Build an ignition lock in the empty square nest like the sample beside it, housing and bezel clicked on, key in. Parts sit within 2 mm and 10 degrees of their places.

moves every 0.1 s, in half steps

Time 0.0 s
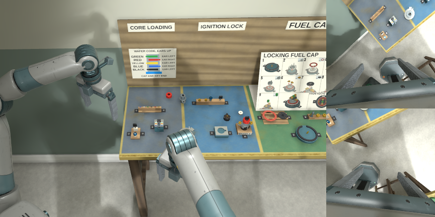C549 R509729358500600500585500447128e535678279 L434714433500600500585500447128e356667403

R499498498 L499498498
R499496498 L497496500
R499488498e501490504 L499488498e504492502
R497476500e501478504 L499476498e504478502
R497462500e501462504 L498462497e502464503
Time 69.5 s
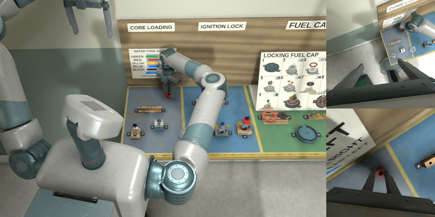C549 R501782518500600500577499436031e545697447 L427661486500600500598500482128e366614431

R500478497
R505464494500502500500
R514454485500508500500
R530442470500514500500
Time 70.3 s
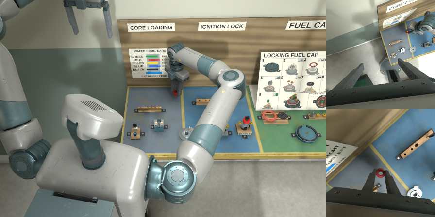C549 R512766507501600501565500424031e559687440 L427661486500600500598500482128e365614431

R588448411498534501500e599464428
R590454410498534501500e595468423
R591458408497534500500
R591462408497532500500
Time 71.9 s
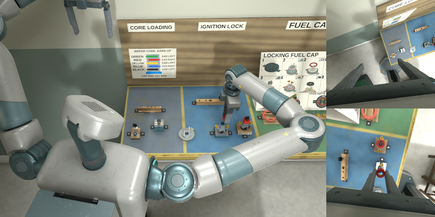C549 R566756455500600500501500400031e607682381 L428661486500600500598500482128e366614431

R504510492500504500500
hold
hold
hold
R484510499489500498500
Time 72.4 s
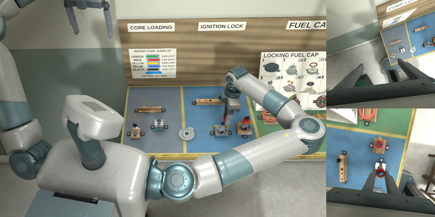C549 R567757455500600500500500400031e607683380 L427661486500600500598500482128e366614431

R473522498477500500500
R473528501467500500500
R480526500464500499500
R492518499473500498500
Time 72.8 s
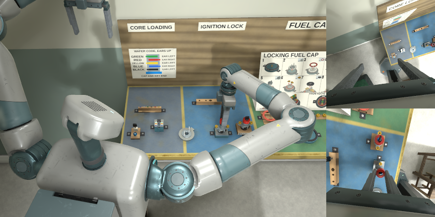C549 R563761455500598482500482402031e603683391 L427661487500600500598500482128e366614431

R498512497
R499506496497500500500
R498504494504500499500
R498502494513500500500
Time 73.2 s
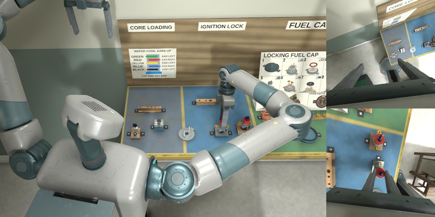C549 R563763455501598480500480402031e602684394 L428661486500600500598500482128e366614431

R496502495520500500500
R498504497526500501500
R498506497530500500500
R499506498526500501500e517504457
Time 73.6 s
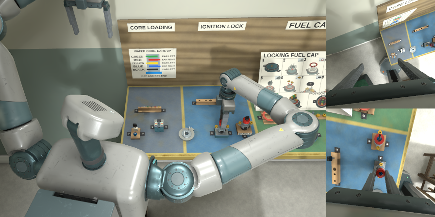C549 R563764455501600494500494400031e605685387 L427661486500600500598500482128e366614431

R499508498
R498506501508500501500
R497506500
hold
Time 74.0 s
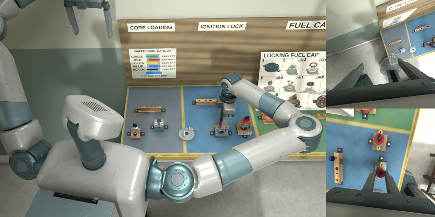C549 R563765455500600500500500400031e607685383 L427661486500600500598500482128e366614431

hold
hold
R499508498
R499516498
R499524498
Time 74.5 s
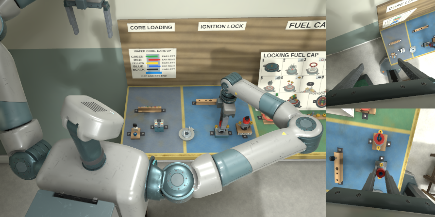C549 R563765455500600500500500400031e607685383 L427661486500600500598500482128e366614431

R499532498
R499536498
R500540497
R500540497
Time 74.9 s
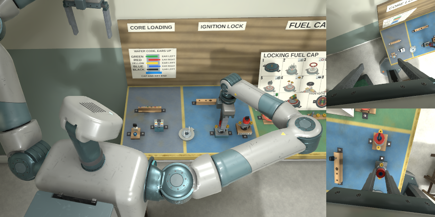C549 R563766455500600501499501400032e607686383 L427661486500600500598500482128e366614431

hold
hold
hold
hold
R500514497
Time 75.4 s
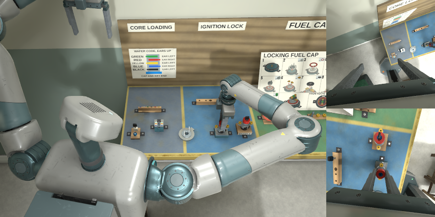C549 R563767455500600500500500400031e607687383 L427661486500600500598500482128e366614431

R500502497500500500510
R499500496
hold
R498492497500500500500
